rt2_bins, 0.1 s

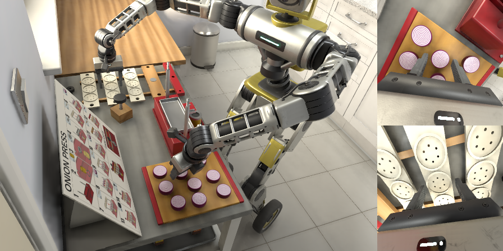R 452 -490 26, 0 0 -100, 90 -43 0, 72. L 542 56 36, -2 -34 -94, -100 7 0, 58. Base. Camera 990 495 801, -54 -51 -67, -73 68 6

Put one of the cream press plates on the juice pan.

0 128 128 128 128 128 128 89 128 128 127 128 128 128 120 128 128 128
